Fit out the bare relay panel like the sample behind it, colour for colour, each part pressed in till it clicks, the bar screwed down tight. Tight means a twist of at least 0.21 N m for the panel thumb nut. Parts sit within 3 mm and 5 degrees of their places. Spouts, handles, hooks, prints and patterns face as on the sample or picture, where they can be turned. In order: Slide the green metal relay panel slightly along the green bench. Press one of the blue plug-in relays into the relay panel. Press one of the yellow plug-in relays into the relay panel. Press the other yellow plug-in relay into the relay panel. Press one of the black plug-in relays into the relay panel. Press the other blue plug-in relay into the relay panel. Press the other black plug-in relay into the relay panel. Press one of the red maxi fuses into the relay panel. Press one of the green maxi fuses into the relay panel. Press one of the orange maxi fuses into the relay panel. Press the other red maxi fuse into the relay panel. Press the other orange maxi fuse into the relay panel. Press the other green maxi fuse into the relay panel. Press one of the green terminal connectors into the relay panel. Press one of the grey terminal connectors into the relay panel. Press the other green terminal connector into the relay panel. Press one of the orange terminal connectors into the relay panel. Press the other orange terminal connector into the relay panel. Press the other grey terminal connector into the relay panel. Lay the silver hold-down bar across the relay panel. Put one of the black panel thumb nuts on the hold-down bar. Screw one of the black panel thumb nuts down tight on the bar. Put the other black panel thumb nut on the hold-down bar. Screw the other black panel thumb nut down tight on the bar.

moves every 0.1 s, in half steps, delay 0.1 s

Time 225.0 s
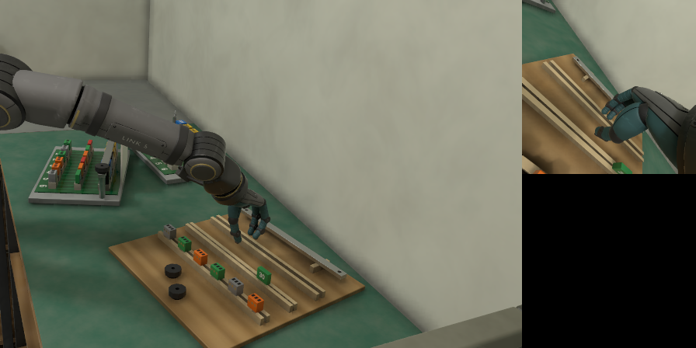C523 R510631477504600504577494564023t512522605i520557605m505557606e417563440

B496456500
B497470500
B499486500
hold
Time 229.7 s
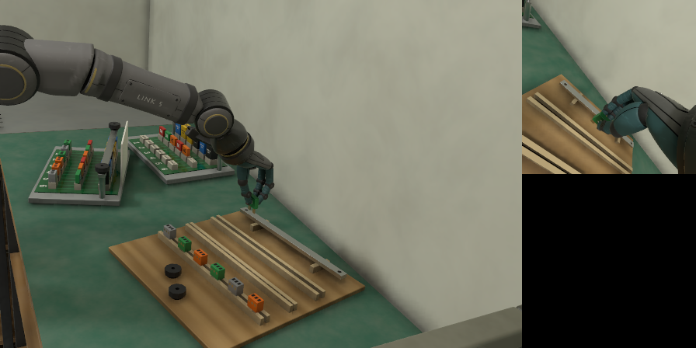C523 R508616500504600503581495558005t513531605i520548605m506548606e417552450

R469484634500508500500
R469498634
R469516626500506500500
R476544598
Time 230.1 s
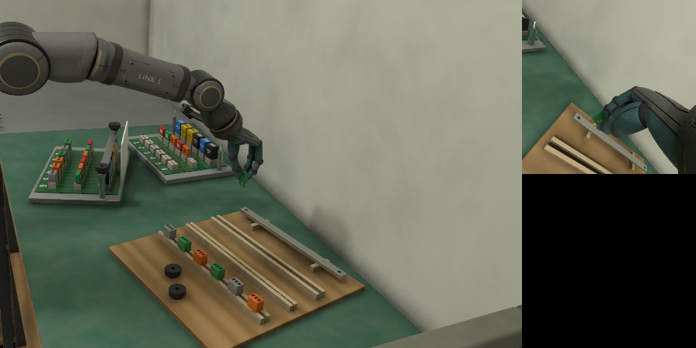C523 R502616523504600503583495555005t513531605i520548605m506548606e415555464

R484560566502504498500
R494550532
R498528511
R498508500500500500500
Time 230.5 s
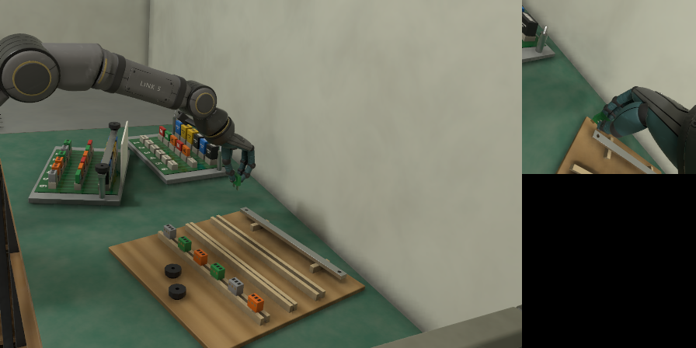C523 R500624532505600503584494553005t513531605i520548605m506548606e415560470

hold
hold
B500501500
B500507500
B500518500
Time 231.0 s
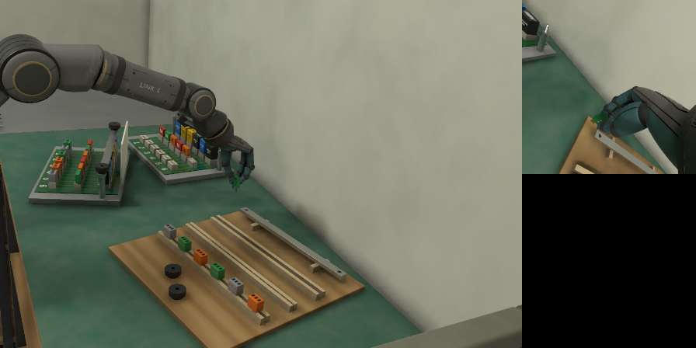C523 R500624531505600503584495553005t513531605i520548605m506548606e414560471

R500498502 B500532500
B500545500
B500555500
B500563500
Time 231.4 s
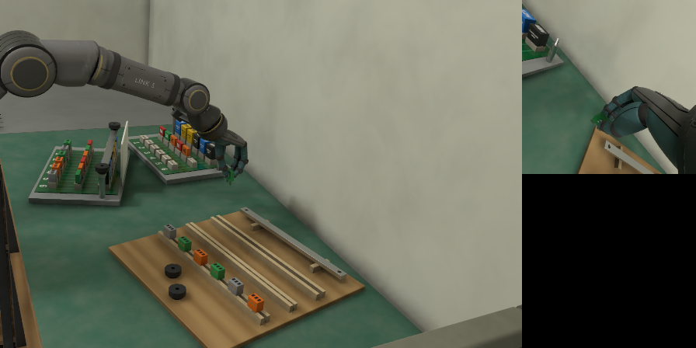C523 R494624544504600503584495553005t513531605i520548605m506548606e407560485

B500567500
B500568500
B500565500
B500560500
